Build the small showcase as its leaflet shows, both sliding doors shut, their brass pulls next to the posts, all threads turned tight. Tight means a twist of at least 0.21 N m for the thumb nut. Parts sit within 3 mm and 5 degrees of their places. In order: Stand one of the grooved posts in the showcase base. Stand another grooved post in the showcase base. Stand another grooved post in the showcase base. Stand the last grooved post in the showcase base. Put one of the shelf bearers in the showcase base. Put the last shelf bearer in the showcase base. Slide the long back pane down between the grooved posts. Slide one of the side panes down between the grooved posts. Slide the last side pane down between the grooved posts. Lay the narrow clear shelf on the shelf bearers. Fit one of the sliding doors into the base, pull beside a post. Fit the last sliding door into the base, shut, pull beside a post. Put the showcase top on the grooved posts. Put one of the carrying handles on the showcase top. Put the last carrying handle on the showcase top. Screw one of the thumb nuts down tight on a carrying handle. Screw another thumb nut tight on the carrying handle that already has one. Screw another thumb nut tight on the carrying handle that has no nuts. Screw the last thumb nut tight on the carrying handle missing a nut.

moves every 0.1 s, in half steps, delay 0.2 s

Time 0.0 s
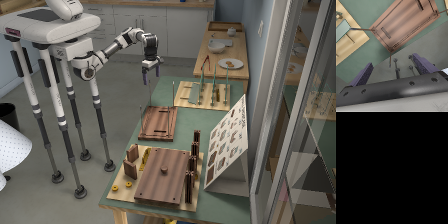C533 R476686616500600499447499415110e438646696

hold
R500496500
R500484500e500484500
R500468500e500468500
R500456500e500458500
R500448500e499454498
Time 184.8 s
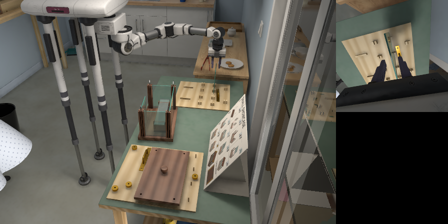C533 R579701685501600500598499480034e501648732

R500514500
hold
R500500500
R500500500500498500466
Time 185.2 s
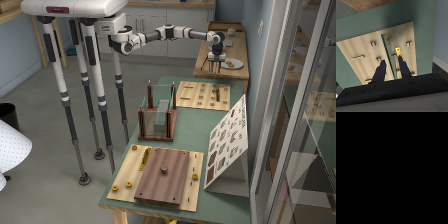C533 R579708685501600500598499480034e501651732

hold
hold
hold
hold
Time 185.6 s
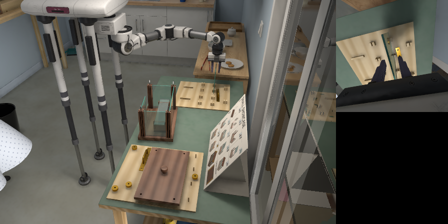C533 R579708685501600500598499481034e501651732

hold
hold
hold
hold
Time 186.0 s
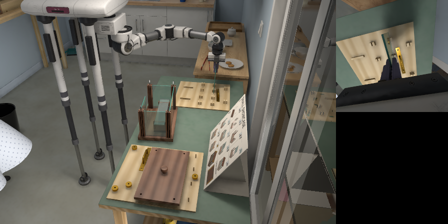C533 R579708685501600500598499481004e501651732

hold
R500482500
R500462500
R500434500
R496412496
R485402489
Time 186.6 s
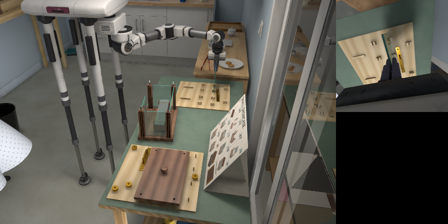C533 R579704685501600500598499481004e501649732

R470404476
R451416464
R436432451e483454507
R427450444500498500500e479448508
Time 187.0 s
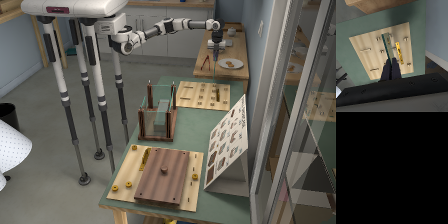C533 R576684683501600500598499481004e500639731

R421462440e480456506
R419468438500498502500
R419468436
R419466436498498500500
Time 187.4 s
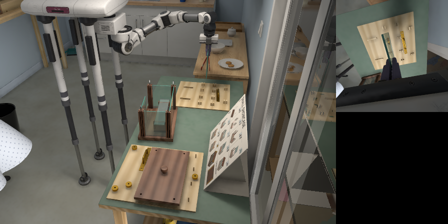C533 R561672671501600500598499482004e496629733

R417466437498498500500
R417468437
R419468436500498502500e509486481
R421468436
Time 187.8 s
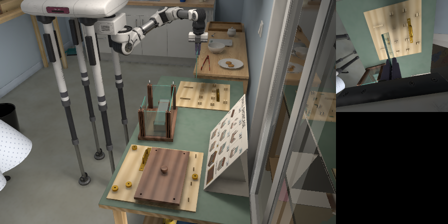C533 R543664657501600499599499483004e494623732

R419466436498498500500
R417466437498498500500
R419466438500498502500
R421468436500498502500e516474455
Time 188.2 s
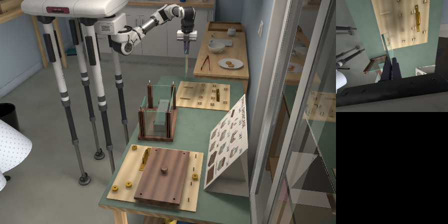C533 R527658645501600499599499484004e495618727

R419468436e520480450
R419466436498498500500e530494443
R419466438e529492435
R421468438500498502500e528492427
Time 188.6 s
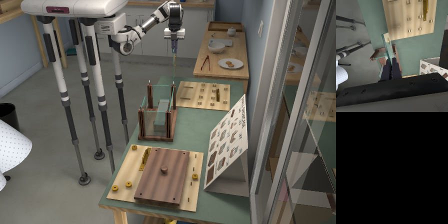C533 R507650629500600499599500486004e498611718

R421468438500498502500e522486422
R421470436500498500500e521490414
R421478438498498500500e515488414
R430500448e518504422
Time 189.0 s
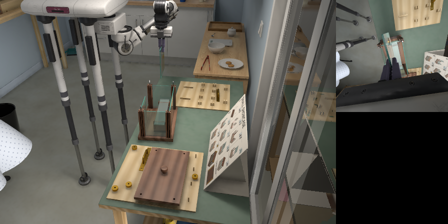C533 R489643616500600499599500488004e503609702

R444524458e517514436
R466548471e513518461
R481562484e511518483
R492566495e514524497
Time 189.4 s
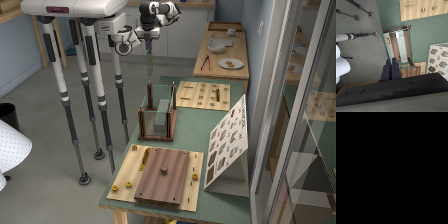C533 R474642604500600498599500489004e507609685

R498564498
R500552500
R500534500
R500516500
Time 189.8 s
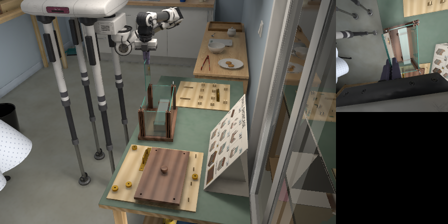C533 R471657602499600498599500489004e510614683

hold
hold
hold
hold
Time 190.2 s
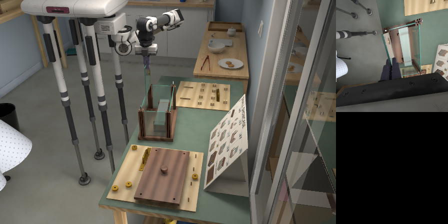C533 R471661602499600498599501489004e511616683

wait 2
R500502500
R498504502502498500500
R498506502
R498506500
R498506500
R498506500
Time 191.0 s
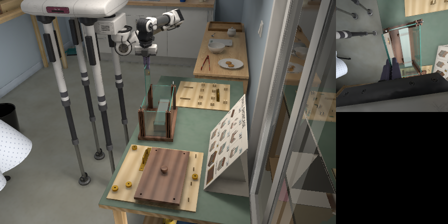C533 R471662602499600499599501489004e511616683

R500506500
R500506500
R500508500
R500508500
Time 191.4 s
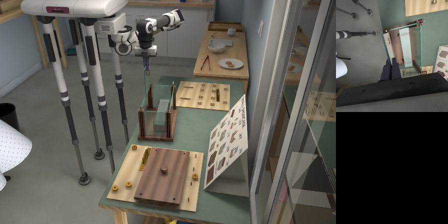C533 R470664602499600499599501489004e511616683

hold
hold
hold
R500516500
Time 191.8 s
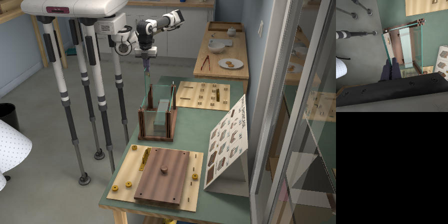C533 R470665602499600499599501489004e511617683

R500538500
R500562498
R500582498502500500500
R502592500
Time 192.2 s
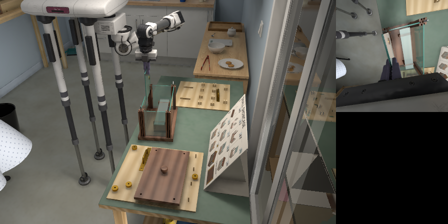C533 R470671602499600499599501489004e512618683

R502592500
R500586498
R498576498
R500556500
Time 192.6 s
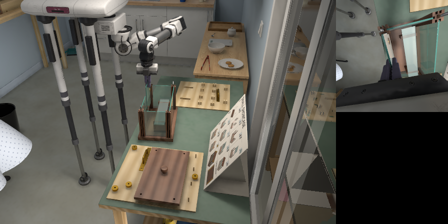C533 R470691602499600500599501489004e515625681

R500534500
R500516500
hold
hold
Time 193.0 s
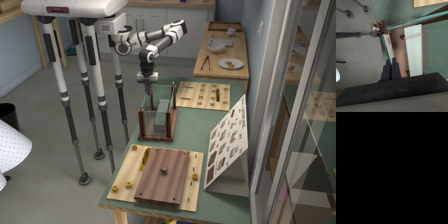C533 R470702602499600500599501489004e516630679

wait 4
R500502500
R500504500
R500504500
R500506500
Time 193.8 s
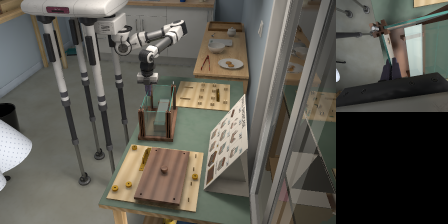C533 R470703602499600500599501489004e516631679

R500508500
R500508500
R500506500
R500504502
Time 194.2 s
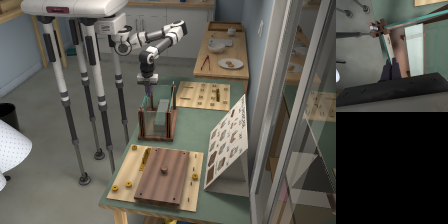C533 R470704602499600500599501489004e517631679

R498504502
R498504502
R500502500498500500500
hold
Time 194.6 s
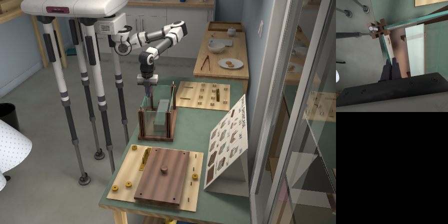C533 R470705602500600500599500489004e517632679

hold
hold
R500502500500500500515
hold
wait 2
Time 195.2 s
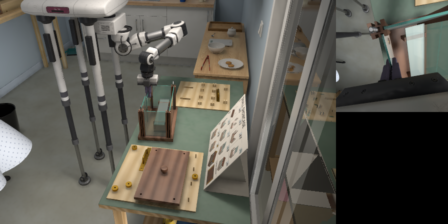C533 R470705602499600499599501489004e517632679

hold
hold
hold
hold
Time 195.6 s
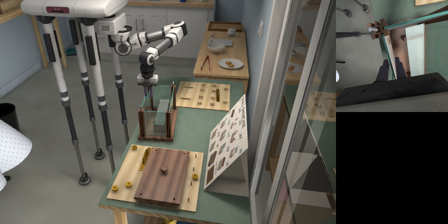C533 R470706602499600499599501489019e517632679

hold
R500486500
R500468500
R500446500e495482506
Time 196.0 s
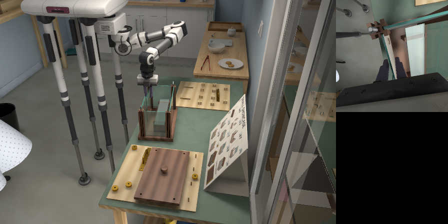C533 R470705602499600499599501489019e517632679

R500432500
R500430500
R500436500
R500452500502500500500
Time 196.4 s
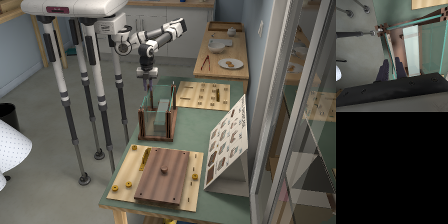C533 R470693602499600499599500489019e516628681

R500470500
R500488500
R500496500
hold
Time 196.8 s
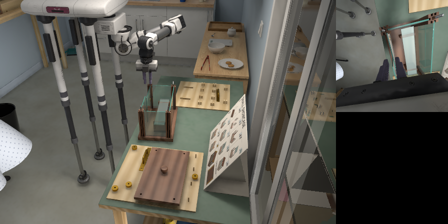C533 R470684602499600500599501489019e514623682

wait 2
B500499500
B500497500
B499494500
B499491500
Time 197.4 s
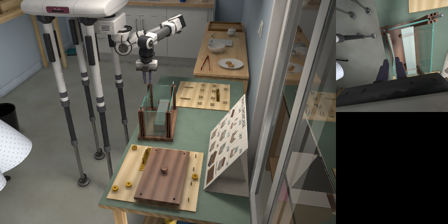C533 R470683602499600500599501489019e514623682

B499488500
B498486500
B498484501
B498482501
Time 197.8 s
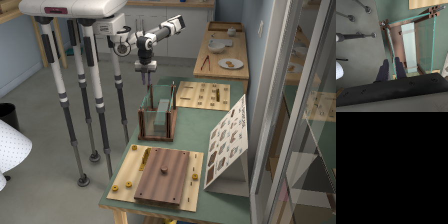C533 R469683598499600500599501489019e513623678

B497480500
B497477500
B497475501
B497473501
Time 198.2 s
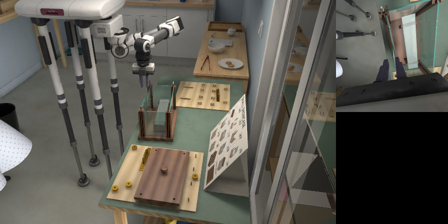C533 R466683590499600500599501490019e510623671

B497471500
B496469500
B496467501
B496466501
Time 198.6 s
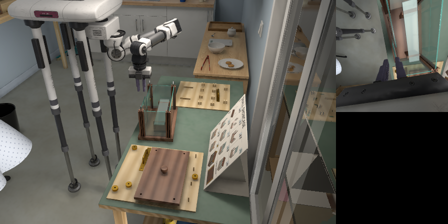C533 R462683578499600500599501490019e506623660

B496464501
B495463501
B495461501
B495460501
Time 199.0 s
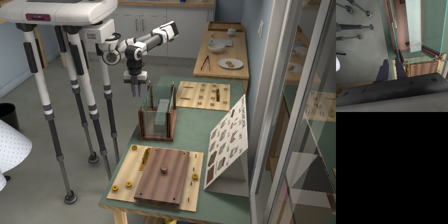C533 R458683564499600500599501490019e501623646

B495459501
B495458501
B495456501
B495456501
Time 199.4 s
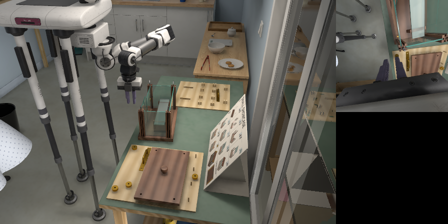C533 R452683547499600500600501490019e496623630

B495456501
B495455501
R500500500 B494454501
B494454501
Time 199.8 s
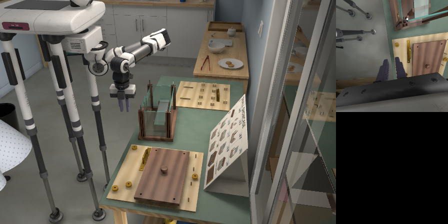C533 R446683529499600500600501491019e490623612

B494455501
B495455501
B495455501
B495455500
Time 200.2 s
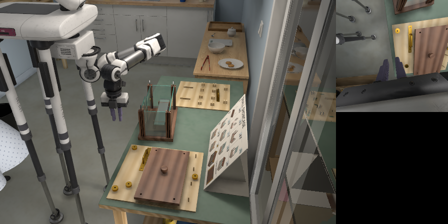C533 R440683510499600500600501491019e483623593

B494455500
B495456501
B495457501
B495458501
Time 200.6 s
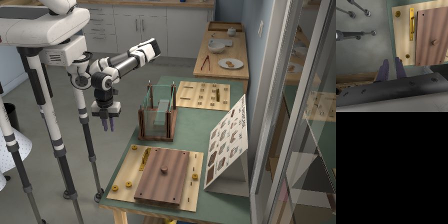C533 R434683491499600500600501491019e477623574

B495459501
B495460501
B495462501
B496463501
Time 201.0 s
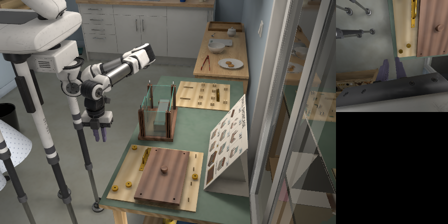C533 R429683474499600500600501491019e471623557

B496464501
B496466501
B496468500
B496469500
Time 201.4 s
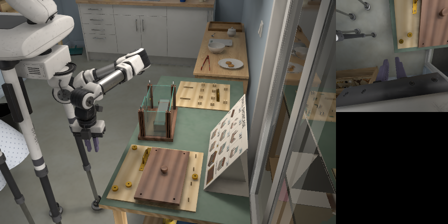C533 R424684459499600500600501492019e466623541

B496471501
B497474501
B497476500
B497478500
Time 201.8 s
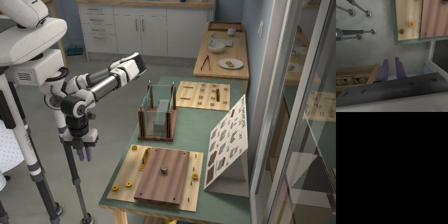C533 R420684446499600500600501492019e462623528

B498480501
B498482501
B498484500
B498487500
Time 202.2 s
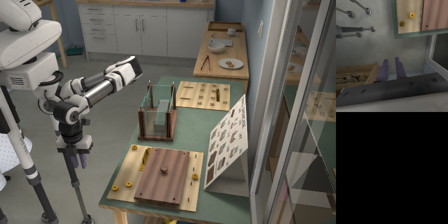C533 R417683437499600500600501492019e459623519

B499490500
B499492500
B500494500
hold
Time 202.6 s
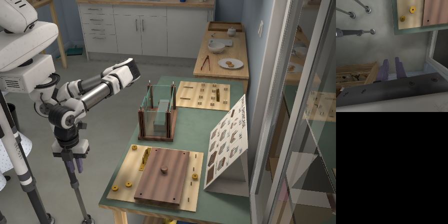C533 R416683433499600500600501492019e457623514

hold
hold
hold
hold
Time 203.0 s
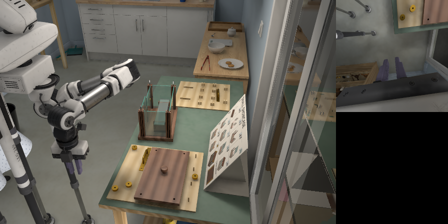C533 R416683431499600500600501492019e457623512

R515508509500492500540
R531516520500482500540
R552524531500470500540
R568532540500462500540
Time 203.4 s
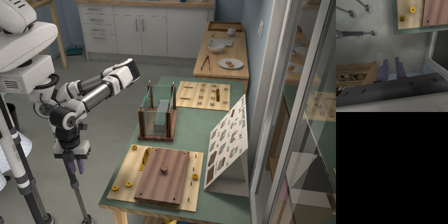C533 R418685433499600500600500496019e457623513

R579540550500456500540
R583542554500452500532
R585542551500452498500
R585540551500452498500
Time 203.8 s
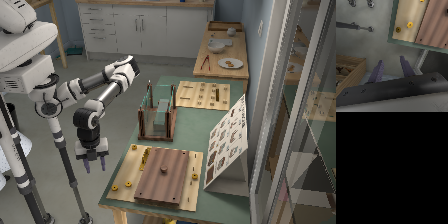C533 R433692442499600500597501526052e456626528

R585540551500452500500
R585542553500452500500
R585542553500452498500
R585540551500452498500
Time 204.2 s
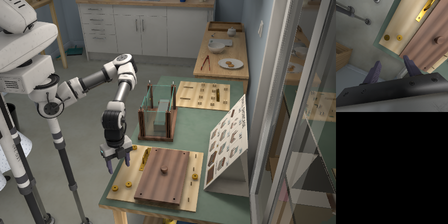C533 R452701453499600499581501559062e452630542

R583540552500452498500
R583542552500452498500
R585542553500452500500
R583540552500452500500
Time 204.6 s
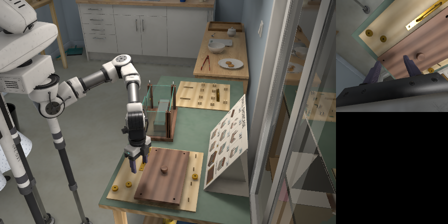C533 R468710463500600499558501582062e448634551

R575536546500456498500
R564530539500464498500
R546522528500474500500
R529514516500484500500
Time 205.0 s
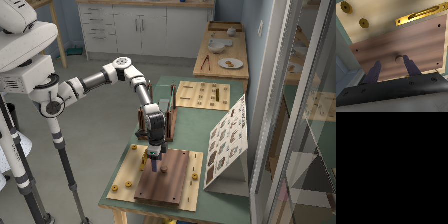C533 R488719476500600499522501598062e447639555

R514508507502492498500
R504502502
hold
hold
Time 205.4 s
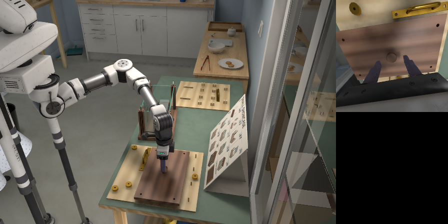C533 R493722479500600500511500599062e447641555

hold
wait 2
R500512500
R500524500e502522502
R500534500e504528500
